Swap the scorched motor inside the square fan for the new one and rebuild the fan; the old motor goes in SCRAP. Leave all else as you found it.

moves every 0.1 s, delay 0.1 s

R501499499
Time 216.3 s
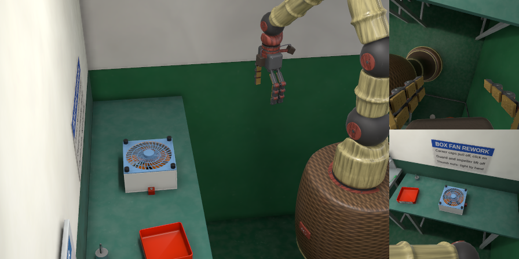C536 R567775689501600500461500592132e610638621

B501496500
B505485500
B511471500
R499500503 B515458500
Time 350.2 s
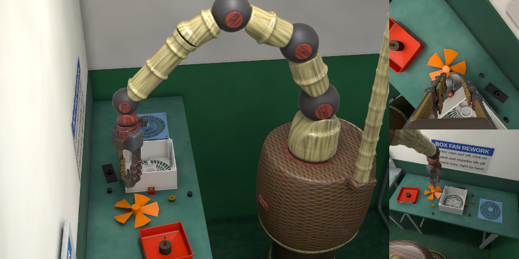C536 R449801611498600493409501542037e529660621

R518498559500473500500
R517499557500474501500
R516501551500477501500
R515506544500481500500
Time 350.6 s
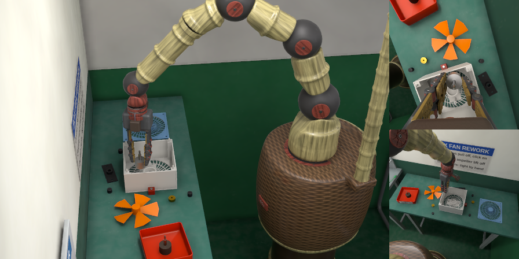C536 R456801635500600491400501505037e532659633

R511514532501487500500
R507521521501492500500
R504528510501496500500
R502530504
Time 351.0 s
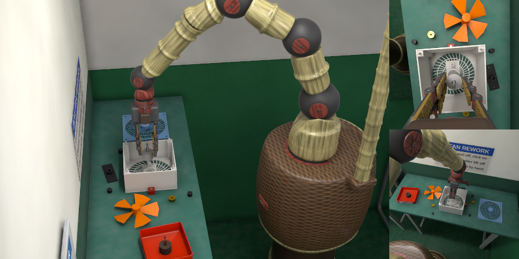C536 R460808647502600491401501488037e529663638

R502528500
R501521499500500501500
R502512499
R502505500
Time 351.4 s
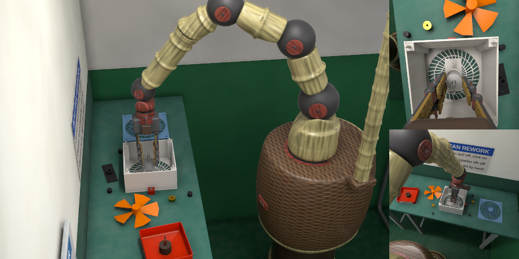C536 R460819647502600491401501488037e524669639

hold
hold
R501498499
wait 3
R502497499
R502497498
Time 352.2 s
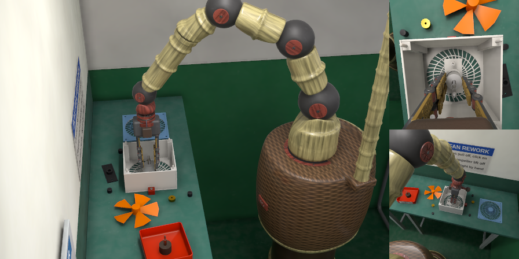C536 R460821647502600491401501488037e524669640

hold
hold
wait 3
R502500499
R502502499
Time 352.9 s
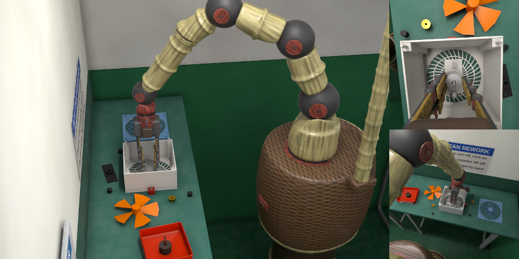C536 R460821647502600491401501488037e524669639

R502503500
R501502500
R501503500
R501503499
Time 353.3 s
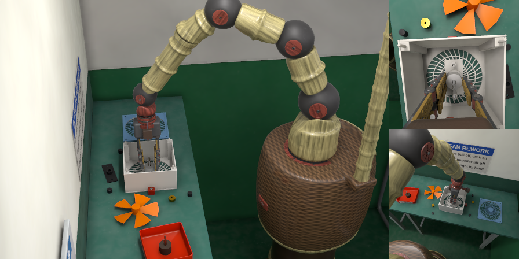C536 R460823647502600491401501488037e523671640

R501503499
R501502499
R501501500
hold
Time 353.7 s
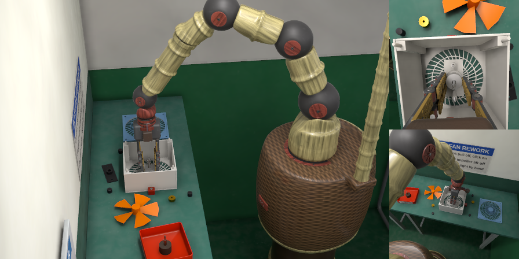C536 R460825647502600491401501488037e522672640

hold
R502500499500500500512
hold
hold
hold
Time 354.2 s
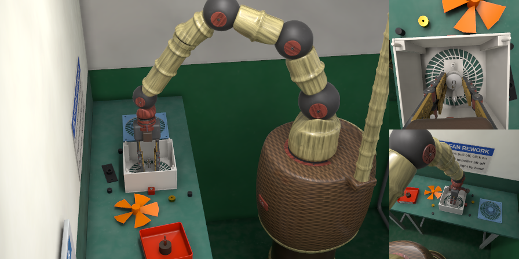C536 R460825647502600491401501488042e522672640

R501498500
hold
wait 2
R501496499
R501493499
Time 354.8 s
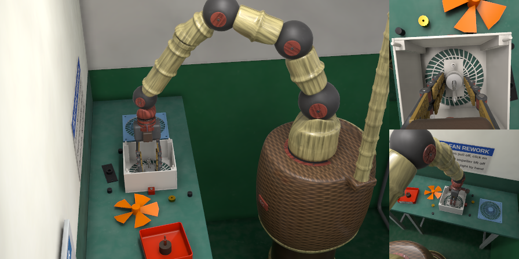C536 R460825647502600491401501488049e522672640

R501486500
R502478500500500500485
R501468500
R501463499
